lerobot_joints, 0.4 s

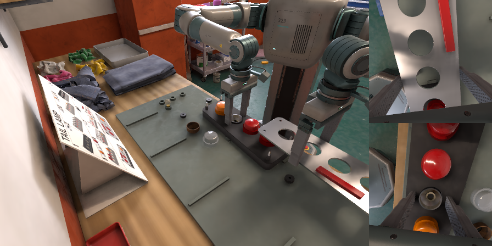R joints 99 15 -98 90 99 -85 0, 614 -3 52, 0 0 -100, 96 -27 0, 68. L joints 94 37 -82 81 -88 100 -64, 695 263 106, 0 0 -100, 95 -31 0, 122. Torso joints 579. Base. Camera 1211 284 546, -58 -53 -62, -64 77 -7
{"right_j1.pos": 99.5, "right_j2.pos": 14.8, "right_j3.pos": -97.7, "right_j4.pos": 90.2, "right_j5.pos": 99.0, "right_j6.pos": -84.9, "right_j7.pos": 0.1, "right_grip.pos": 53, "left_j1.pos": 94.3, "left_j2.pos": 37.0, "left_j3.pos": -82.5, "left_j4.pos": 81.2, "left_j5.pos": -88.4, "left_j6.pos": 100.3, "left_j7.pos": -63.6, "left_grip.pos": 96, "t1.pos": 579.2, "forward.pos": 0.0, "left.pos": 0.0, "turn_left.pos": 0.0}

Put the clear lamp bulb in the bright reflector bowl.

{"right_j1.pos": 102.0, "right_j2.pos": 16.1, "right_j3.pos": -95.8, "right_j4.pos": 90.0, "right_j5.pos": 101.3, "right_j6.pos": -87.8, "right_j7.pos": -1.3, "right_grip.pos": 53, "left_j1.pos": 94.4, "left_j2.pos": 36.9, "left_j3.pos": -82.5, "left_j4.pos": 81.2, "left_j5.pos": -88.4, "left_j6.pos": 100.3, "left_j7.pos": -63.5, "left_grip.pos": 88, "t1.pos": 579.2, "forward.pos": 0.0, "left.pos": 0.0, "turn_left.pos": 0.0}
